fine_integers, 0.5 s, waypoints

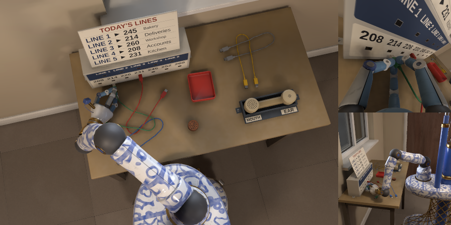R 573 185 52, 80 -55 -23, -55 -83 7, 5, tips 0 -7 144, 12 4 146, -11 4 146. Base. Camera 72 58 1510, 24 -5 -97, -22 -97 -1
57262,18482,5224,21092,-5686,16299,504,0,-725,14374,1156,446,14581,-1125,394,14616,0,0,0

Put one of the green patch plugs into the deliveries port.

58479,18402,4940,20382,-5730,17015,273,0,75,13943,-1174,-363,13129,1375,-305,13016,4,0,0
